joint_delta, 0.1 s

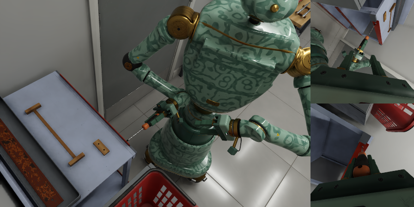R joints 13 39 -85 116 -19 -141 -154, 316 -234 910, 89 -45 -2, 30 59 75, 32. L joints 57 37 -69 126 93 -61 97, 334 -34 1036, -4 -80 -60, 7 -60 80, 50. Torso joints 379. Base. Camera 870 -166 1838, -58 -7 -81, -31 94 14

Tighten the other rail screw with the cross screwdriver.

R480500536496459550638491 L501498500496503500497500 B500500500
